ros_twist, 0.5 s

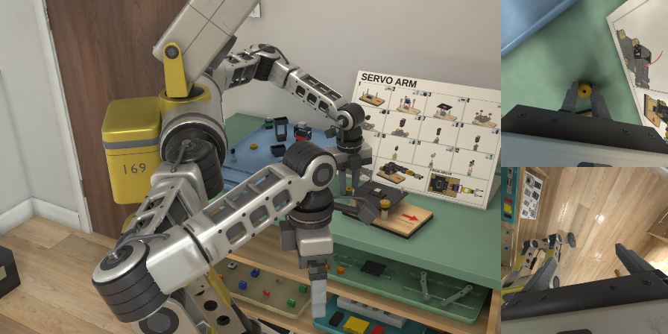R 220 -409 249, 0 0 -100, 0 -100 0, 110. L 439 274 15, 0 0 -100, 98 18 0, 24. Base. Camera 90 -1194 876, 5 88 -46, 99 -9 -6

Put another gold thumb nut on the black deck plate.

right_twist: {linear: {x: 0.000, y: 0.000, z: 0.000}, angular: {x: 0.00, y: 0.00, z: 0.00}}
right_gripper: {position: 0.110}
left_twist: {linear: {x: 0.013, y: -0.017, z: 0.134}, angular: {x: 0.00, y: 0.00, z: 0.00}}
left_gripper: {position: 0.011}
cmd_vel: {linear: {x: 0.000, y: 0.000}, angular: {z: 0.000}}
